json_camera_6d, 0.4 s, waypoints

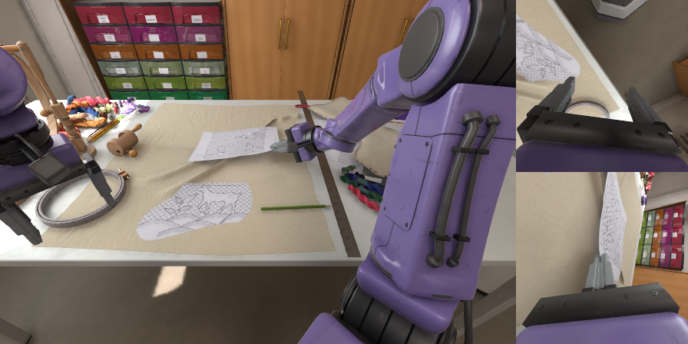R 55 -74 696, -65 5 76, -37 -89 -26, 2. L -296 68 373, 0 77 64, -71 45 -55, 94. Camera 1189, 0 -77 -64
{"right": {"position": [0.055, -0.074, 0.696], "rotation": [-0.659, 0.452, -0.601, -0.374, -0.890, -0.261], "gripper": 0.002}, "left": {"position": [-0.296, 0.068, 0.373], "rotation": [0.708, 0.449, -0.545, -0.706, 0.450, -0.546], "gripper": 0.094}}

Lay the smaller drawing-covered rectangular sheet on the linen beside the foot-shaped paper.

{"right": {"position": [0.055, -0.027, 0.658], "rotation": [-0.710, 0.419, -0.566, -0.347, -0.907, -0.237], "gripper": 0.000}, "left": {"position": [-0.296, 0.068, 0.373], "rotation": [0.708, 0.450, -0.544, -0.706, 0.451, -0.546], "gripper": 0.094}}
